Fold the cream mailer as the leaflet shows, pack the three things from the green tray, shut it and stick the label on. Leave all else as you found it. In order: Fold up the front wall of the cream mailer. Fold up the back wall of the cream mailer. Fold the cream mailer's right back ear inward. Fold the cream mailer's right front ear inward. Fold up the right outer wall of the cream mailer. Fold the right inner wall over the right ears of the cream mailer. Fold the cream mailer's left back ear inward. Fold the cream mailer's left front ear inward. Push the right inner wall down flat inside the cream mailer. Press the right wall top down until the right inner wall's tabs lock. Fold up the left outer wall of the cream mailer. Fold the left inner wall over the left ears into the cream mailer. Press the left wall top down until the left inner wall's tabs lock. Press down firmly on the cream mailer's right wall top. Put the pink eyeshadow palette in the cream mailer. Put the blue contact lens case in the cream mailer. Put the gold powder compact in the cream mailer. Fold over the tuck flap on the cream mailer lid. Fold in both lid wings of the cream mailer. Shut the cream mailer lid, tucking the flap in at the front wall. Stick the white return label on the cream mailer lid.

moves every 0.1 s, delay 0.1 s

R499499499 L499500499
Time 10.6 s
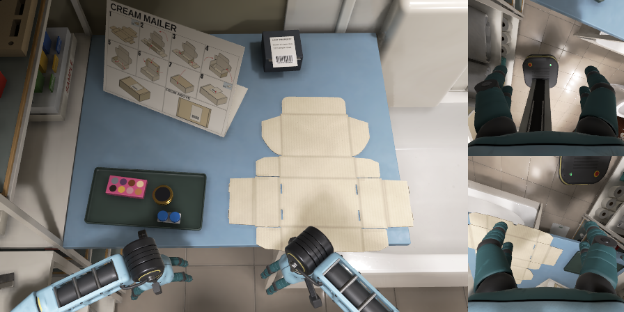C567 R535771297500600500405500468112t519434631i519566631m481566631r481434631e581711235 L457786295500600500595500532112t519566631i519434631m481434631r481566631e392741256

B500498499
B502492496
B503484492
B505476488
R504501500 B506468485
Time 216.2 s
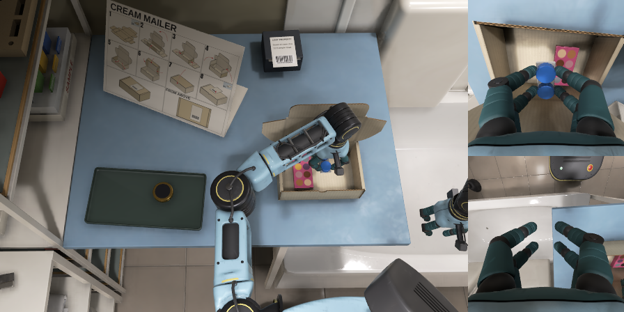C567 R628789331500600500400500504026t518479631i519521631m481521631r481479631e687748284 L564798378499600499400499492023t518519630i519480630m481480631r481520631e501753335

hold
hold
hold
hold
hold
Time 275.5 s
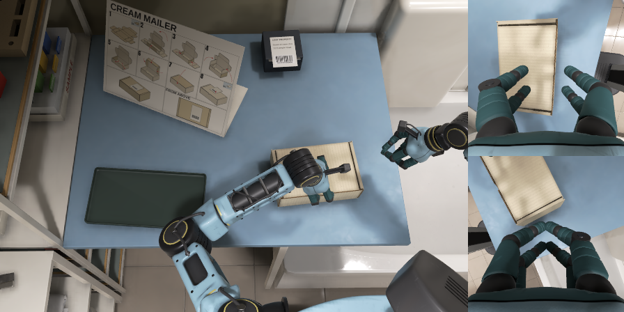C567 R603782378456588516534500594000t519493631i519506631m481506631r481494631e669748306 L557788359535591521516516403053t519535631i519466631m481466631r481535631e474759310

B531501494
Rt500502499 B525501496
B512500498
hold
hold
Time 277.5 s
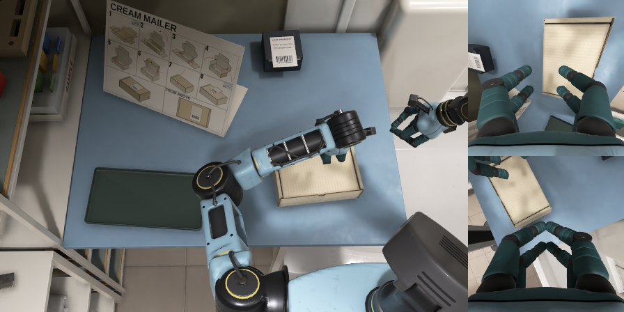C567 R605763384456588516534500594000t519493631i519507631m481507630r481494630e671743318 L561774384497593537517537409038t519526631i519472631m481472631r481526631e491747337

R494438481499498500500 L483482573539477510500t500494499i500508498m500508498r500492498e521480508
R495441481499498500500 L479482575542481507500t500499500i500501500m500501500r500499500e514485505
R497458487 L477480575543488507500t500495499i500508498m500509498r500492498e509490503
L476478574543496508500t500502501i500499501m500499501r500503501e506495502
R499493497 L475479573542506510500e497497501
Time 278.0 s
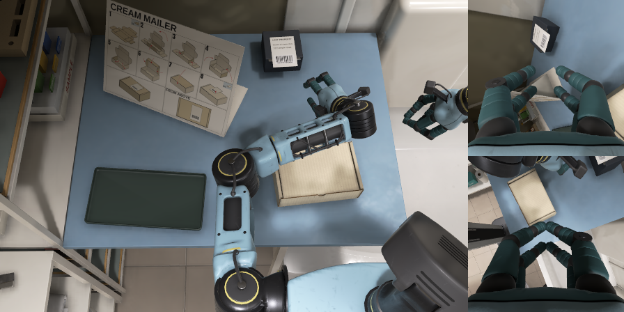C567 R604740378456588515532500595000t519493631i519507631m481507630r481493630e670734322 L552766418467557576530582452027t519521630i519478630m481479630r481520630e501738341

L474482572537516512500e488498500
L473492564524526514500e475498499
L474501551511530514500e469496498
L480504531503523511500
hold
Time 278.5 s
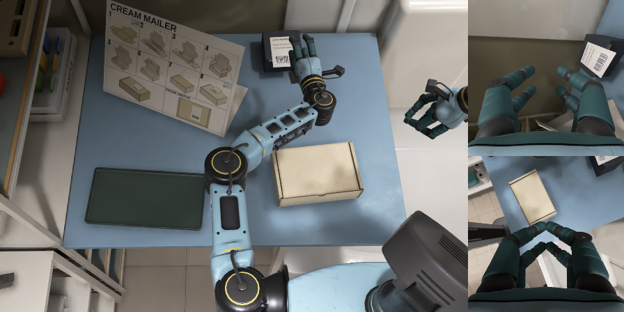C567 R604739378455588515532500595000t519493631i519507631m481507630r481493630e670734322 L542761447486518597505598483032t519524631i519476631m481476631r481524631e495737341

hold
L500500499500502500500
hold
R499500499
hold
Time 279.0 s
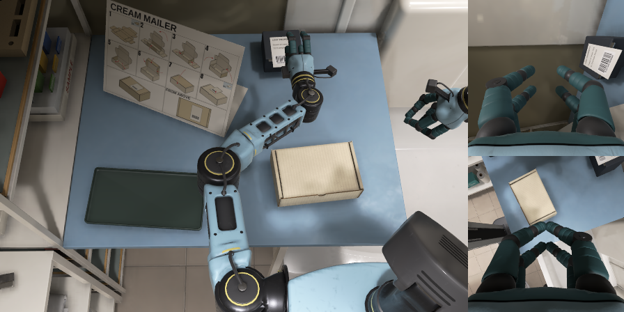C567 R604739377455588515532500595000t519493631i519507631m481507630r481493630e670734322 L541761449493517598501598483032t519524631i519476631m481476631r481524631e492736341

hold
R498499498 L498499498
L498498497
hold
L498499498
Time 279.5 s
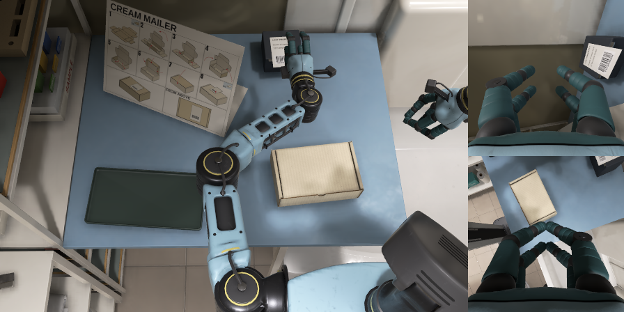C567 R604739377455588515532500595000t519493631i519507631m481507630r481493630e670734322 L540761449493517598501598483032t519524631i519476631m481476631r481524631e491736341

hold
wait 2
R499501499 L499500499
R499505499e500504501 L499504499e502505500
R499511499e500510501 L499511499e502512500
R499518499e499518501 L499518499e502520500
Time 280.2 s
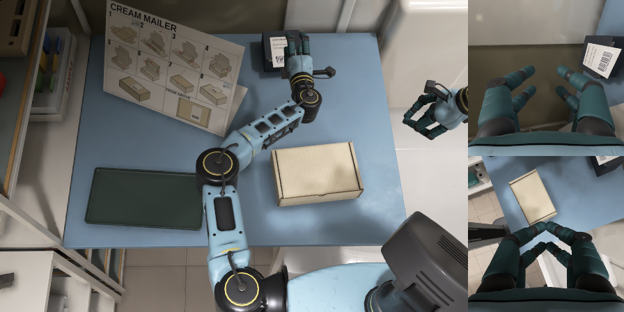C567 R603741377455588515532500595000t519493631i519507631m481507630r481493630e670734322 L540762449493517598501598483032t519524631i519476631m481476631r481524631e491736341

R499525499e500524500 L499524499e503524500
R499529499e500527499 L499529498e503527500
R499528498e500526500 L499528498e503527500
R499525498e500525500 L499526498e502526500
R499524498e499525501 L499524498e502525500
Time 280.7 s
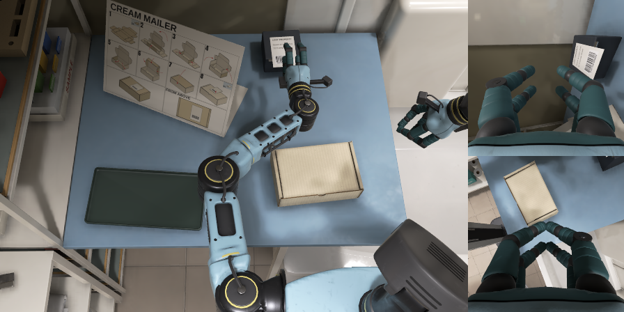C567 R603752377455588515531500595000t519493631i519507631m481507630r481493630e671744322 L540774449493518598501598483032t519524631i519476631m481476631r481524631e491747340

R500523499e499524501 L499522499e502524500
R500522499e499523502 L500521499e502523500
R499524499e499525501 L500524499e502525500
R499524499e499525502 L500524498e502526500
R499524499e499526502 L499524498e502526500
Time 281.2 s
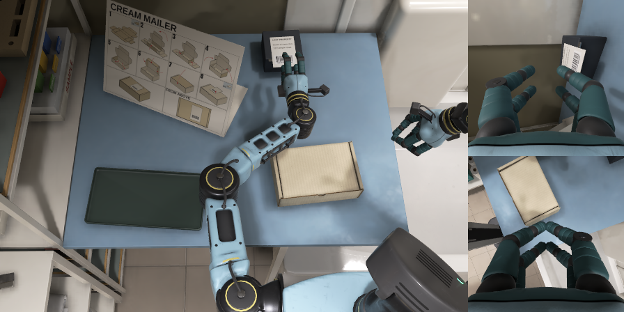C567 R603763377455588514532500595000t519493631i519507631m481507630r481493630e671755321 L540785449493517598501598483032t519524631i519476631m481476631r481524631e491757341

R499523499e499525501 L499523499e502525500
R499523499e499525501 L499523499e502525500
R499524498e499525501 L499524499e502525500
R499524499e499525501 L499524499e502525500
R500523499e499524501 L499523499e502524500
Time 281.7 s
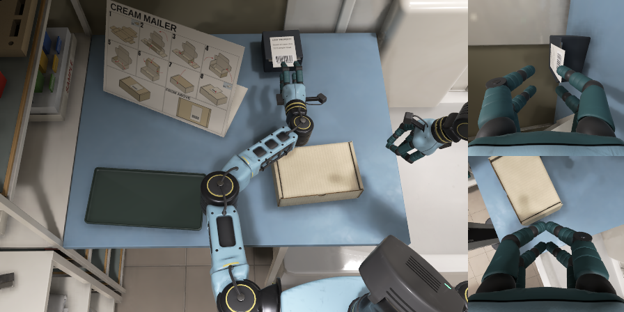C567 R603774377455588515531500595000t519493631i519507631m481507630r481493630e671766322 L540796449493517598501598483032t519524631i519476631m481476631r481524631e491769340

R500522499e499523501 L499522498e502523500
R499520498e499521501 L499519498e501521500
R499516498e498519503 L499515498e501519501
R499509499e498514503 L499508499e501513501
hold
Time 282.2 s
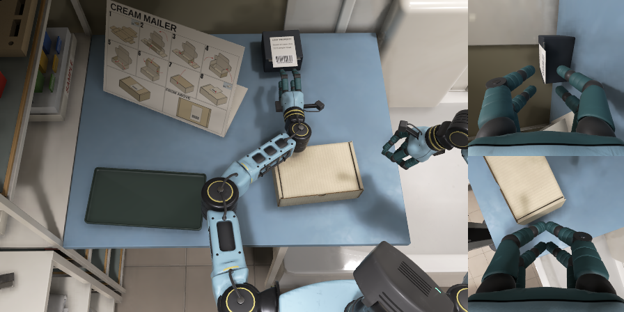C567 R603783377455588515532500595000t519493631i519507631m481507630r481493630e671776322 L540804448493517598501598483032t519524631i519476631m481476631r481524631e491778340

L499500499
hold
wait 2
L500501504t500494500i500505500m500505500r500495500
L500502509500499500500
L499501518t500494500i500505500m500506500r500495500
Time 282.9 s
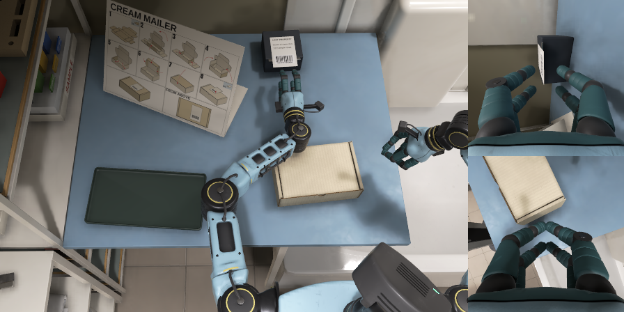C567 R603783377455588515532500595000t519493631i519507631m481507630r481493630e670777322 L540805449493517598501598483032t519524632i519476631m481476631r481524631e491780341

L499500523t500494500i500505500m500506500r500495500
L498500523t500494500i500505500m500505500r500495500
L498499519t500494500i500505500m500506500r500495500
L498499512t500494500i500505500m500506500r500495500
L498499506t500494500i500505500m500506500r500495500
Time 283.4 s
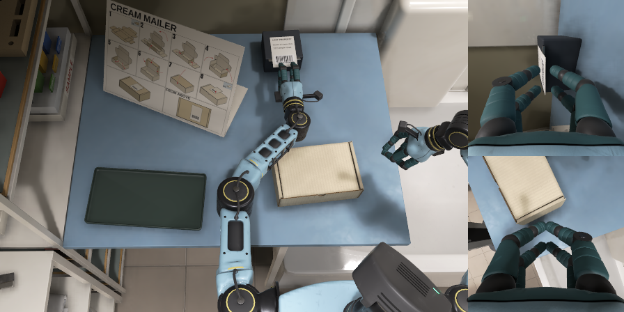C567 R603783378455588515532500595000t519493631i519507631m481507630r481493630e670777322 L540805459492518598501598482012t519513632i519484631m481485631r481516631e502780342

Lt500494500i500505500m500506500r500495500
Lt500495500i500505500m500506500r500495500
Li500505500m500506500r500495500
Li500501500m500501500r500495500
Lt500497499i500502499m500502499r500499500
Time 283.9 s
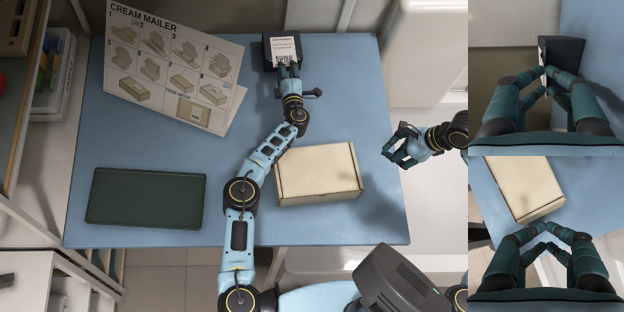C567 R603783377455588515532500595000t519493631i519507631m481507630r481493630e670777322 L539805460492518598501598483000t519506632i519491631m481493632r481509631e504780342

Lt500493497i500508497m500508496r500494497
L499494499t500490495i500514493m500515492r500489494
L499489498t500488493i500517491m500518490r500485492
L499483498m500518491
L500480497t500489494i500516492
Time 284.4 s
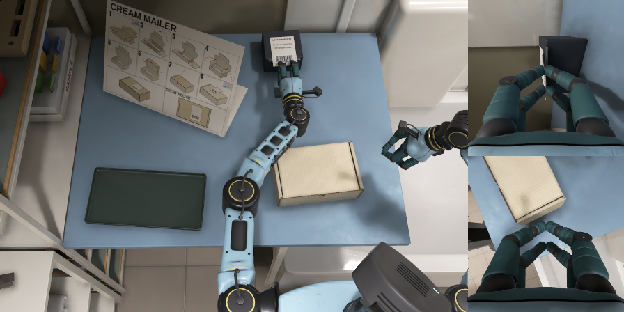C567 R603783378455588514532500595000t519493631i519507631m481507630r481493630e670777322 L539805461492518598501598483000t519504631i519492631m481493631r481507631e504780342

L499477494t500490495r500487493
L499476490m500516492
L500475485e481487501
L500475481
L500483484
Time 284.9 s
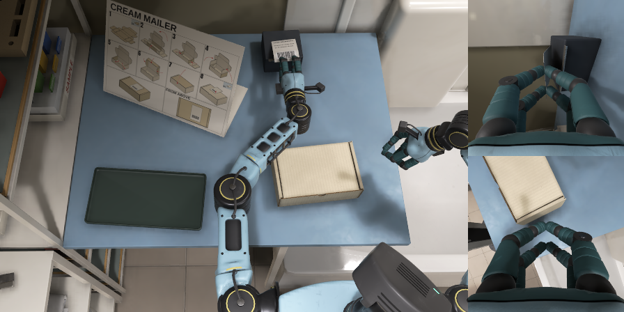C567 R603783377455588514532500595000t519493631i519507631m481507630r481493630e670777322 L540795458492518598501598483000t519503631i519492631m481495631r481506630e498776342

hold
hold
hold
hold
hold
